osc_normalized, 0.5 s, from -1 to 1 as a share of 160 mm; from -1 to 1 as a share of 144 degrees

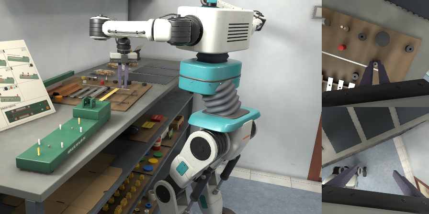R 359 -400 198, 0 0 -100, -13 -99 0, 128. L 478 105 20, 0 0 -100, -59 -81 -1, 16. Base. Camera -695 1215 428, 61 -73 -30, -76 -65 5

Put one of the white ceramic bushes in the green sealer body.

[0.000, 0.000, 0.000, 0.000, 0.000, 0.000, -1.00, -0.056, 0.095, 0.213, 0.002, 0.000, -0.006, 1.00, 0.000, 0.000, 0.000]
